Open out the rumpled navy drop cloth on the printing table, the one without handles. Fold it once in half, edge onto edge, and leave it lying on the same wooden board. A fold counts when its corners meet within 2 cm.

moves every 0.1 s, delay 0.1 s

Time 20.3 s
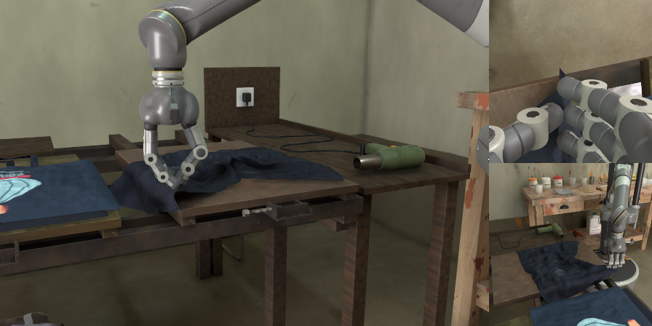C513 R464558482500600500401500483000t500481673i530496675m500502678r470497676e555452469

R471498476500510502500
R470498482499510507500
R469498486498509510500
R468498490498509510500
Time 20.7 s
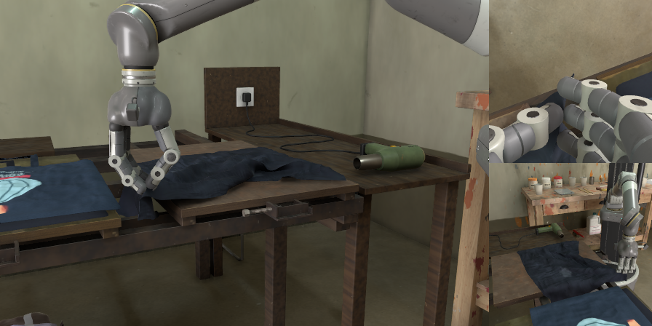C513 R450556470494600499400494501000t500481673i530496675m500502678r470497676e549463463

R467499493499509511500
R467500496499508511500
R467499497499508510500
R467500498499508510500
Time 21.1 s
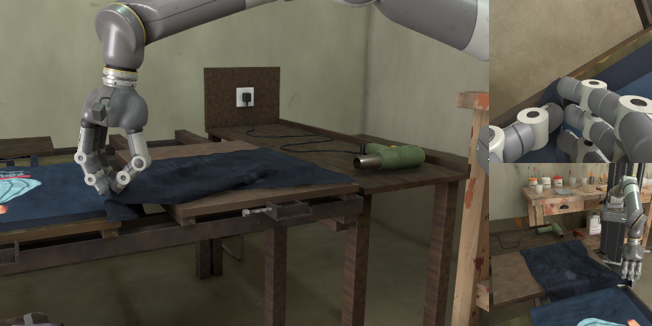C513 R435556467479598499403480515000t500481673i530496675m500502678r470497676e545471461

R472500497499507509500
R480499498499505507500
R488500499499503504500
R495500500
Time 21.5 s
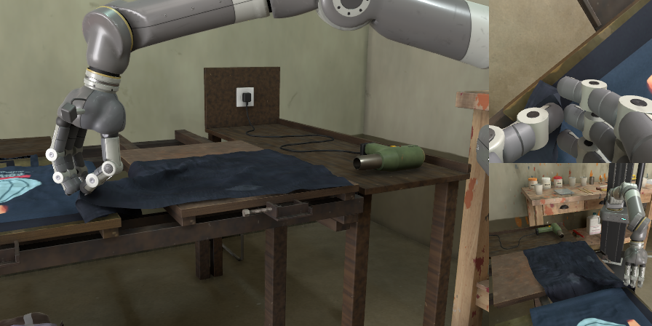C513 R424556466470595500407471523000t500481673i530496675m500502678r470497676e543477461

R499499501500500501500
hold
hold
hold
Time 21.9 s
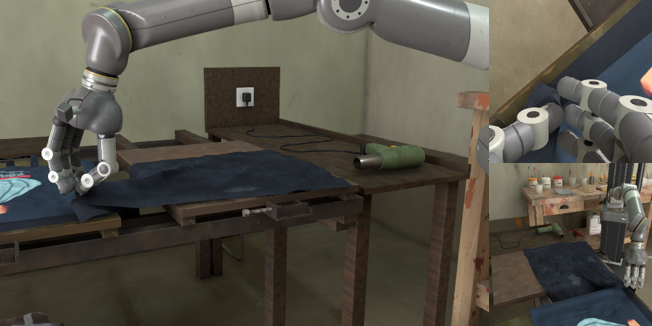C513 R423556466468595500408469525000t500481673i530496675m500502678r470497676e543477461

hold
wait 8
R503495501500501499500
R506487503499504498500
R512475505498507497500
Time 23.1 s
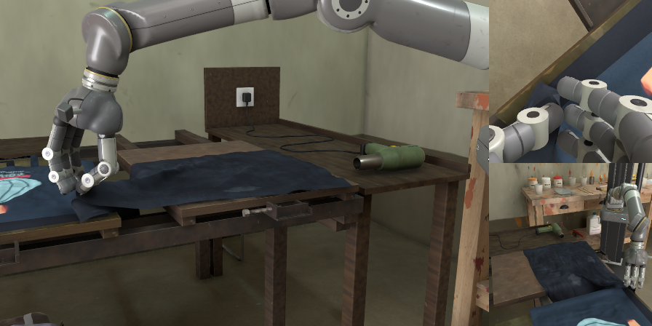C513 R424555466469595500408470525000t500481673i530496675m500502678r470497676e543477461

R518467508498509495500
R522462510498511494500
R525462511497512494500
R530466513496513495500
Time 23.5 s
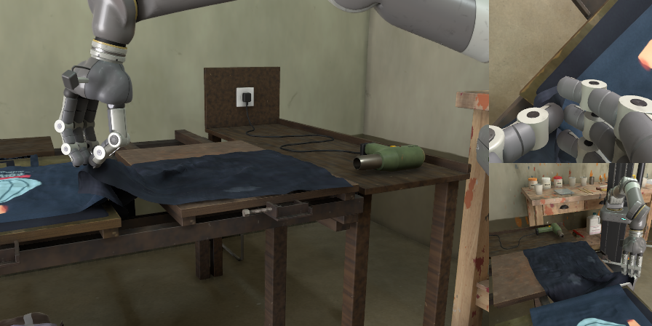C513 R431542469475597501411476538000t500481673i530496675m500502678r470497676e547467461

R535470515495513496500
R539476517495513497500
R541481518494513498500
R542484519494512499500
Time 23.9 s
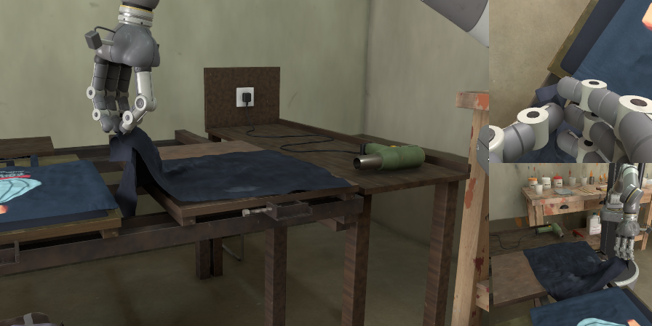C513 R446529476479598499419484556000t500481673i530496675m500502678r470497676e557449463

R543486519494512499500
R543488519494512499500
R543489519494512499500
R544492519493512499500
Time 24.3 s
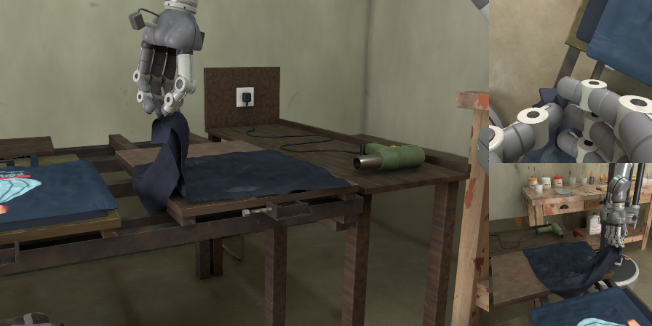C513 R464522484479597493431490572000t500481673i530496675m500502678r470497676e573432465

R544495520493513499500
R543499521494513501500
R544504520494513504500
R544510520495513507500
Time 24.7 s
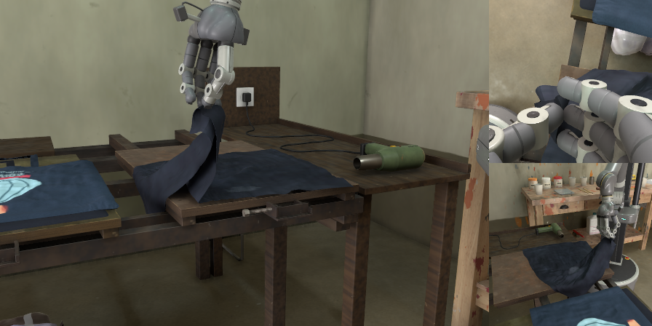C513 R486520494474596488449498586000t500481673i530496675m500502678r470497676e593419469

R542514520496512510500
R540520519496512511500
R538524518496512511500
R533525516496511510500
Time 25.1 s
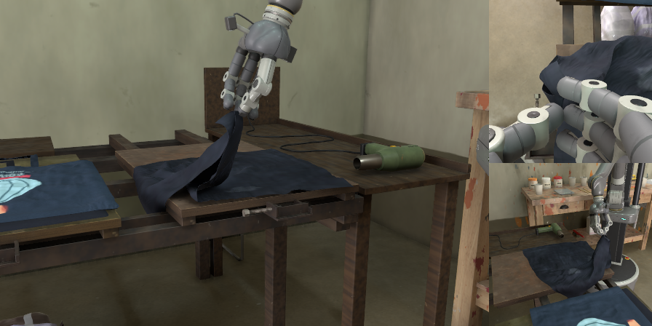C513 R502526501459590487465497593000t500481673i530496675m500502678r470497675e606414471

R529523514496510509500
R526522513497509509500
R524523512497509508500
R523523512498509507500
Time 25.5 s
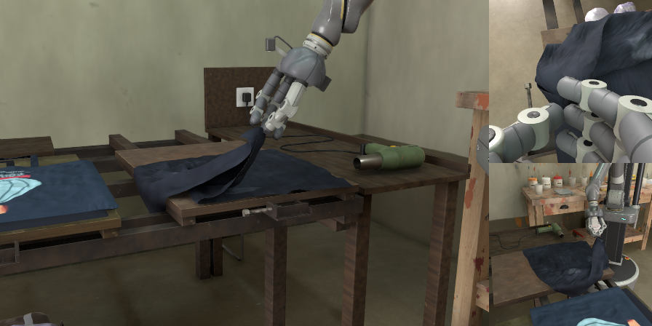C513 R515537508444583490480499598000t500481673i530496675m500502678r470497675e613412473

R521523511499509506500
R520524511500508504500
R518525510500508503500
R517526509500509503500
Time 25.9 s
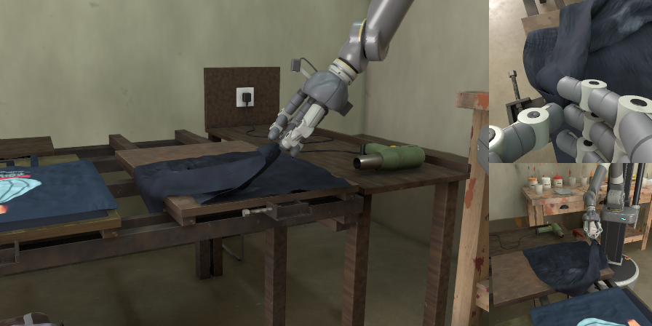C513 R525547513437577496493499600000t500482673i530496675m500502678r470497675e611413477

R516526509500509503500
R516525510500508503500
R513520509500507503500
R509514505500505502500
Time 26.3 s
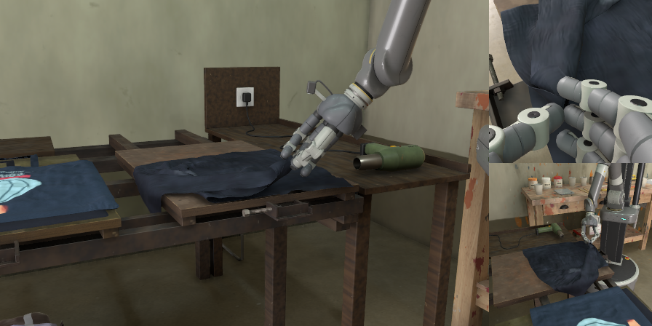C513 R532559518433574504506500600000t500482673i530496675m500502678r470497675e603417483

R505508502
hold
R500500500501500500500
hold
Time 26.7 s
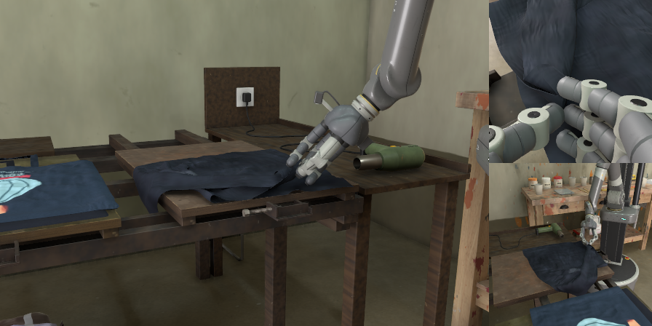C513 R535563519432573507511500599000t500482673i530496675m500502678r470497675e599419486

hold
hold
hold
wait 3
R505499502499497500500
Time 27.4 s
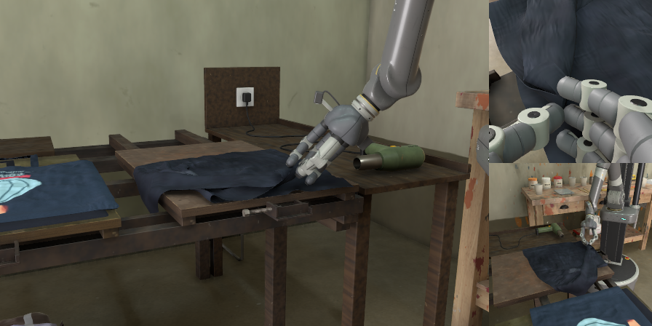C513 R535563519432573508511499599000t500482673i530496675m500502678r470497675e599419485

R512499505499493499500
R519499508500489499500
R522499509500486499500
R520499508499487499500
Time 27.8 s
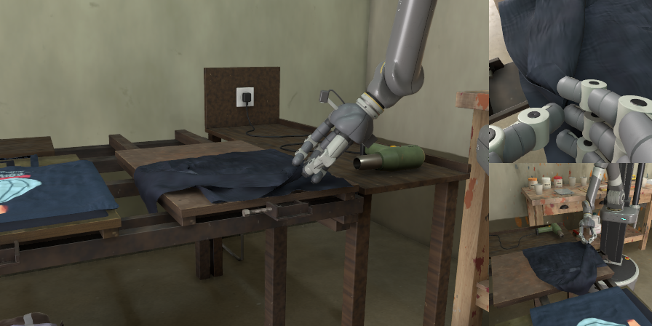C513 R539562521432573501501500600000t500482673i530496675m500502678r470497675e602419489

R515499506499491499500
R508500502
R502500501500498500500
hold
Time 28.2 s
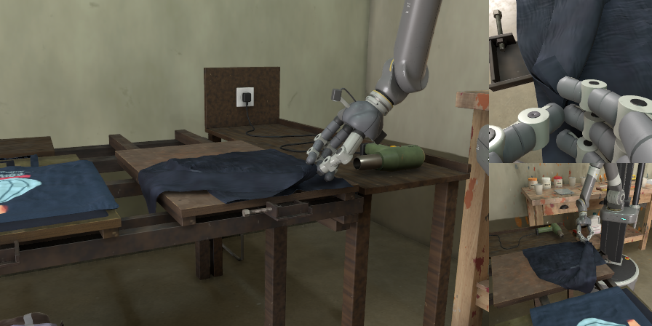C513 R546562523433574491487500599000t500482673i530496675m500502678r470497675e604420493

hold
hold
hold
hold
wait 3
